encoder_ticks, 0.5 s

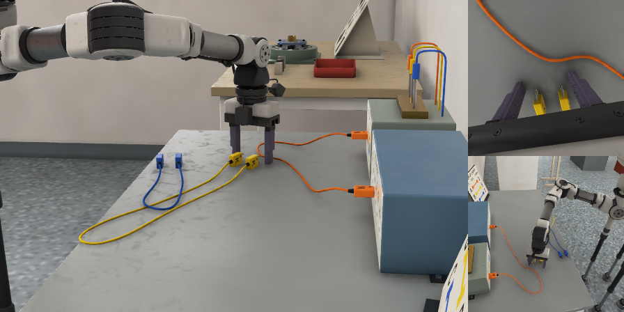R joints 29 102 -102 96 -80 77 -4, 749 156 14, 0 -1 -100, 93 -37 0, 70. Torso joints 569. Camera 974 -1332 452, -17 95 -28, 99 17 -2
2382,3204,882,3142,1142,2923,2001,70,569

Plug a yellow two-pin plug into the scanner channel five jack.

2390,3218,897,3146,1155,2934,1997,50,570
